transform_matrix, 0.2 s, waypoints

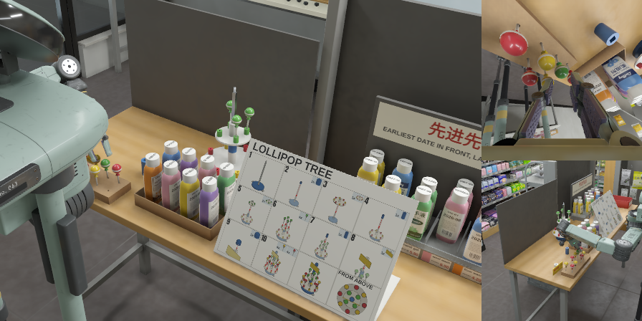R 549 189 113, -17 -55 -81, 70 -65 29, 31. Base. Camera -383 -745 946, 74 39 -55, 49 -87 4
matrix: 0.694 0.698 -0.175 0.549 0.516 -0.653 -0.554 0.189 -0.501 0.295 -0.814 0.113; gripper: 0.031
base: 0.000 0.000 0.000

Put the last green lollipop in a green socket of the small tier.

matrix: 0.699 0.695 -0.167 0.550 0.513 -0.650 -0.560 0.188 -0.498 0.306 -0.811 0.106
